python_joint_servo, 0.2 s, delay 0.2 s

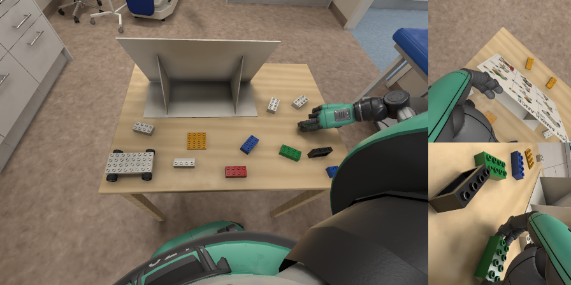R joints -25 43 41 89 97 -77 -123, 333 -529 20, 47 -10 -88, 21 98 0, 58, tips 15 11 124, 24 84 125, 6 84 125, -10 40 63, -21 40 56. L joints 105 3 -45 64 70 -109 111, 548 -76 499, -12 -74 -66, -62 -47 63, 79, tips 15 0 124, 24 -94 125, 6 -94 125, -10 -40 66, -22 -39 59. Torso joints 236. Base. Head -23 52. Camera 124 -30 531, 45 -24 -86, -39 -92 5
right.servo_j([-0.435, 0.749, 0.709, 1.554, 1.688, -1.349, -2.154])
right.gripper.move(0.058)
right.move_thumb(0.015, 0.011, 0.124)
right.move_index(0.024, 0.084, 0.125)
right.move_middle(0.006, 0.084, 0.125)
right.move_ring(-0.010, 0.040, 0.063)
right.move_little(-0.021, 0.040, 0.056)
left.servo_j([1.827, 0.058, -0.794, 1.115, 1.221, -1.895, 1.943])
left.gripper.move(0.079)
left.move_thumb(0.015, 0.000, 0.124)
left.move_index(0.024, -0.094, 0.125)
left.move_middle(0.006, -0.094, 0.125)
left.move_ring(-0.010, -0.040, 0.066)
left.move_little(-0.022, -0.039, 0.059)
torso.move(0.236)
base.move(0.000, 0.000, 0.000)
head.move(-0.404, 0.910)

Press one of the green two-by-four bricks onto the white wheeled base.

right.servo_j([-0.474, 0.769, 0.764, 1.614, 1.711, -1.370, -2.098])
right.gripper.move(0.043)
right.move_thumb(0.017, 0.040, 0.119)
right.move_index(0.023, 0.068, 0.124)
right.move_middle(0.006, 0.069, 0.122)
right.move_ring(-0.010, 0.040, 0.059)
right.move_little(-0.021, 0.040, 0.054)
left.move_index(0.023, -0.094, 0.125)
left.move_little(-0.021, -0.039, 0.059)
